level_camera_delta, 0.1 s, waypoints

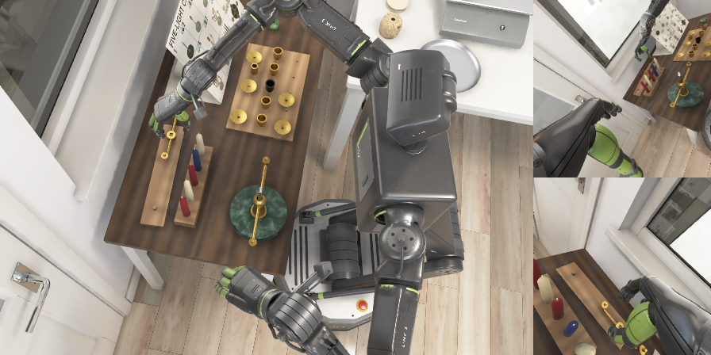R -203 1275 708, 6 99 -9, -98 4 -20, 51, tips 15 14 124, 23 79 125, 6 80 125, -10 40 66, -21 39 60. L 22 1049 209, 0 100 0, 76 0 -65, 96, tips 15 12 123, 21 -106 124, 4 -106 125, -13 -107 122, -28 -104 102. Base. Camera 1448, 4 91 41, 100 -5 0

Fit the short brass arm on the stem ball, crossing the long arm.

R481561541507520504501t500500500i501500500m500500500r500500500l500500500 L500500500499499501500 B500500500
